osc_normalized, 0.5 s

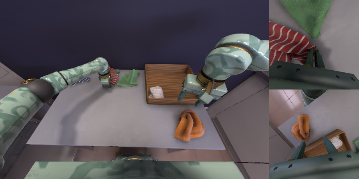R 345 -227 1009, -1 0 -100, 35 94 0, 60. L 597 192 814, 9 0 -100, -100 -3 -9, 7. Base. Head 0 52. Camera 152 0 1337, 62 0 -79, 0 -100 0

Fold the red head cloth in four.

[0.000, 0.000, 0.000, 0.000, 0.000, 0.000, -0.09, -0.065, 0.005, 0.265, 0.001, -0.002, -0.005, 0.98, 0.000, 0.000, 0.000, 0.000, 0.000]
